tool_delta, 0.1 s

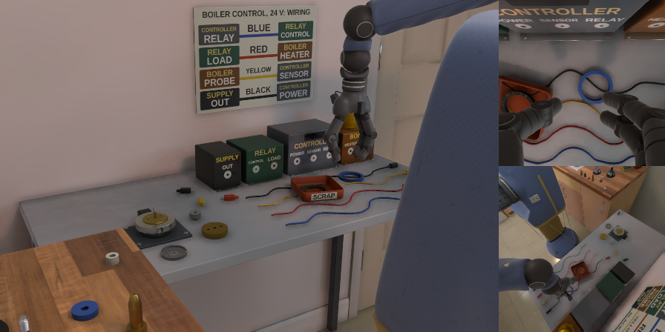R 279 451 1402, -1 100 -1, 90 1 44, 56, tips 0 -40 177, 15 38 178, -15 38 178. Camera 1295, 0 33 94, 100 0 0

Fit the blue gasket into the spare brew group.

R506520515499500503500t500500500i500500500m500500500
